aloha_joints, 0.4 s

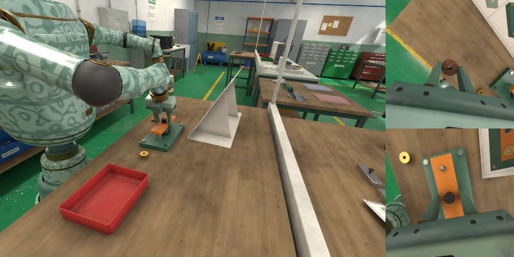R joints 83 23 -94 100 -128 79 -16, 451 -7 74, 8 27 -96, 95 -30 0, 44. L joints 74 73 -74 126 93 -98 -81, 438 337 143, 33 8 -94, 25 -97 0, 35. Torso joints 355. Base. Camera 523 -742 425, 6 89 -46, 100 -4 6
[1.286, 1.269, -1.289, 2.207, 1.628, -1.718, -1.419, 0.32, 1.445, 0.404, -1.636, 1.751, -2.231, 1.381, -0.278, 0.40, 0.355, 0.000, 0.000, 0.000]

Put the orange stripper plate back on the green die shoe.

[1.286, 1.271, -1.288, 2.210, 1.628, -1.718, -1.418, 0.23, 1.439, 0.401, -1.639, 1.751, -2.240, 1.375, -0.269, 0.31, 0.355, 0.000, 0.000, 0.000]
